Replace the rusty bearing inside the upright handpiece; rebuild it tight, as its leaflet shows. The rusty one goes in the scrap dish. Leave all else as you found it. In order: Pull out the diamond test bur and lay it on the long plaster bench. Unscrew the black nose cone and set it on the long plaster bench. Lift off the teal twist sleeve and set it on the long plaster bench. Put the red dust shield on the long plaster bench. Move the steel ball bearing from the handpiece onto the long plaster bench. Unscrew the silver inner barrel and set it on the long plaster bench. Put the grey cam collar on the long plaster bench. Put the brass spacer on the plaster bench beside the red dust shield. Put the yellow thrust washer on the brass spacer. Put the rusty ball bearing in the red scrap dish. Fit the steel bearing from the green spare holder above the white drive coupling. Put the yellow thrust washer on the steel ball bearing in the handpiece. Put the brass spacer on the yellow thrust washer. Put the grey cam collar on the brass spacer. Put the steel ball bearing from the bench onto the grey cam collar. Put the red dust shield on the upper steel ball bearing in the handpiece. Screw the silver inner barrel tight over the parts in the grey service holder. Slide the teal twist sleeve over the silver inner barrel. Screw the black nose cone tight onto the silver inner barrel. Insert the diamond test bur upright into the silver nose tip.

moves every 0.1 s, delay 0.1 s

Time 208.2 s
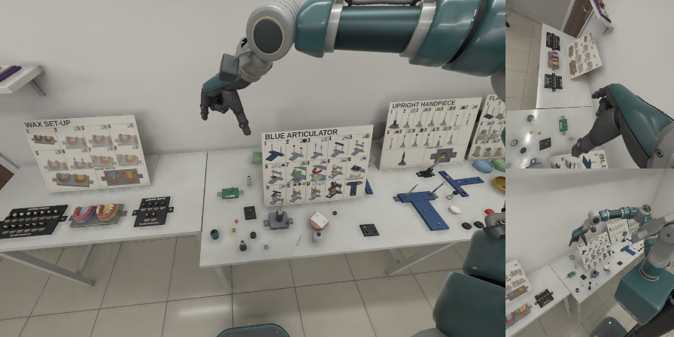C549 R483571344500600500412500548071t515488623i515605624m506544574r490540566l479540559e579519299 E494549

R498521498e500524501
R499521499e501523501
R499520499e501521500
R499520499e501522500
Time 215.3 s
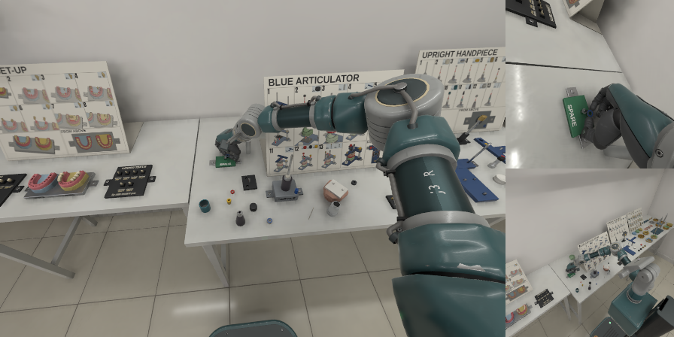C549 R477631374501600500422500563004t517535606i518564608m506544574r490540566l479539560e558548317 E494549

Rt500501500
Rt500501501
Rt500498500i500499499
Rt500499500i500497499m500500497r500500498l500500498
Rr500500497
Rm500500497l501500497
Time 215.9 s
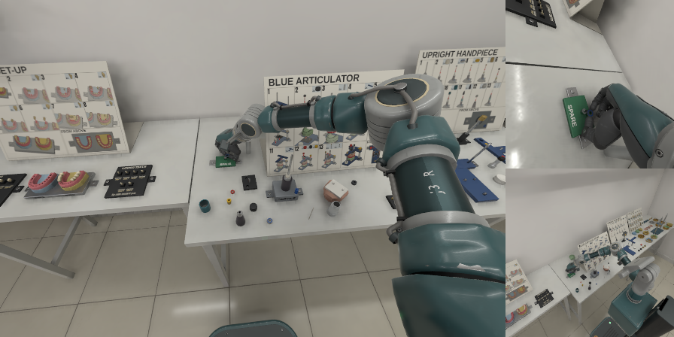C549 R477631374500600500422500563004t517535605i518564607m506544573r490540565l479539559e558548317 E494549

Rm500500497r500500497
Rm500500497l501501498
Rr500501498
hold
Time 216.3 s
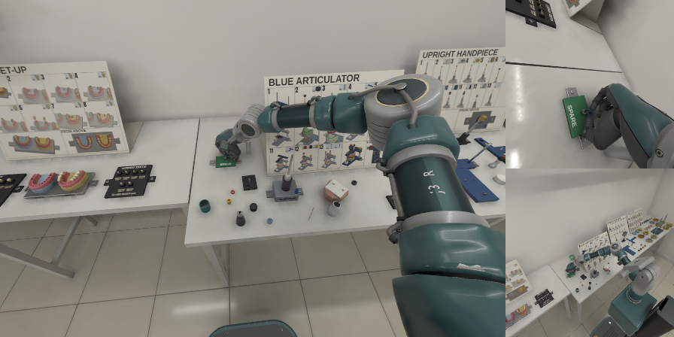C549 R477631374500600500422500563004t517535605i518564608m506544569r490540562l479540556e558548317 E494549

R499500498
R499499498
R499498498
Rr500500499l500500499
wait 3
R499498499t500499500i500498499
Rt500497500i500500499m500500502r500500502l500500502
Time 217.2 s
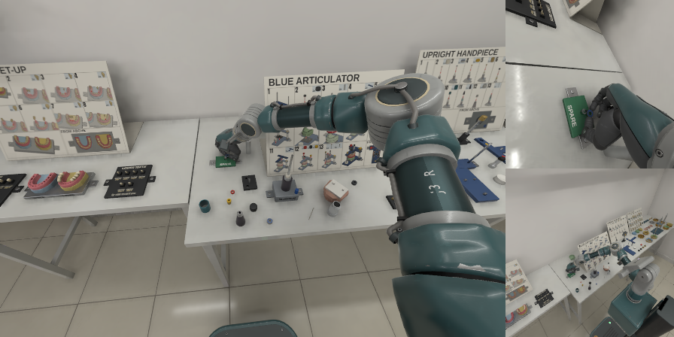C549 R477631374501600500422500563004t517534606i518564608m506544569r490541561l479540555e558548316 E494549

Rt500493501i500502500m500500505r500501503l500500503
Rt500493501i500503500m500500505r500500504
Rm500500503r500500502
Rm500500502r500500502l500500502
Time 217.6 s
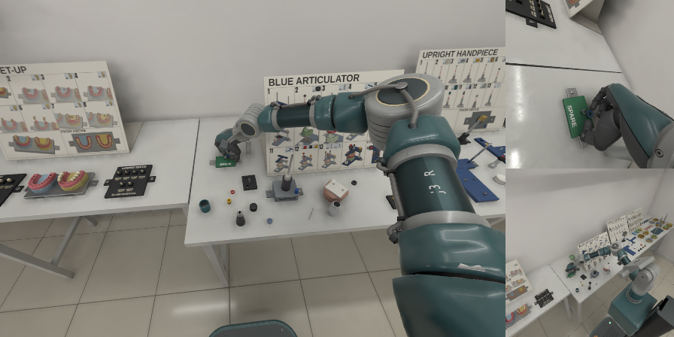C549 R477630374501600500422500562011t517528606i518566608m506543573r490541564l479540557e558548317 E494549

Rm500500501r500500502
hold
Rt500505500i500495500r500499501l501499501
hold
Ri500495500
Ri501495500
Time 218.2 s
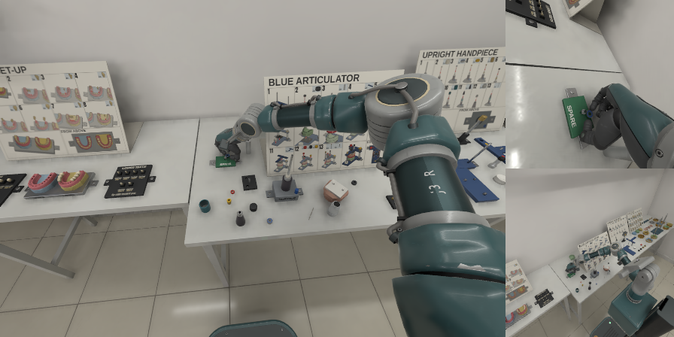C549 R477630374500600500422500562007t517531607i518563608m506543574r490540566l479539560e558548317 E494549

Ri501495500
Rt501502500i501495500
Rt501499499i500499499
Rt501501498i500499498m500500498r500500498l500500498
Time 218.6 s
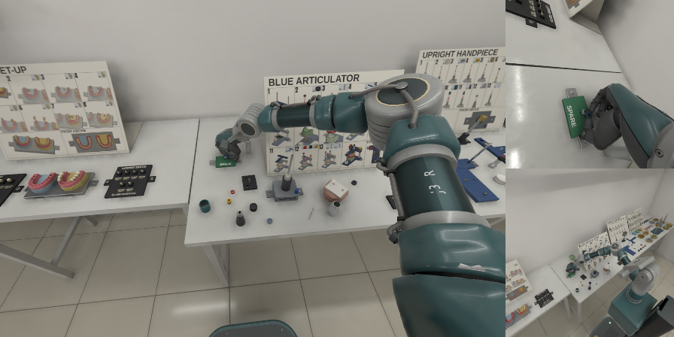C549 R477630374500600500422500562004t517532607i519559609m506543574r490540566l479539560e558548317 E494549

Rm500500497r500500497
Rt500503499i500497499m500500497l500500497
Rm500500497r500500497
Rm500500497l500501498
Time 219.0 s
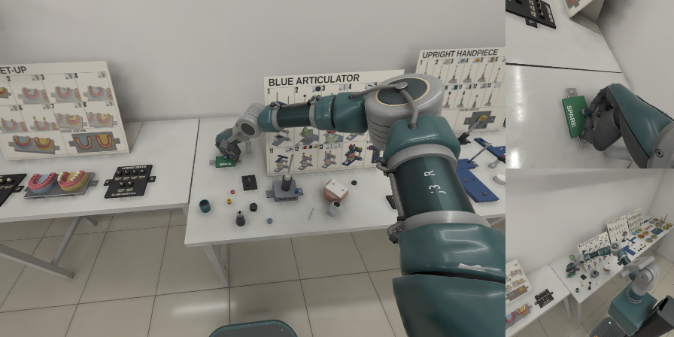C549 R477630374500600500422500562004t518532605i518559607m506543572r490540564l479539558e558548317 E494549

hold
R500498499r499501498l500501499
R499497499m500500499
R499494498
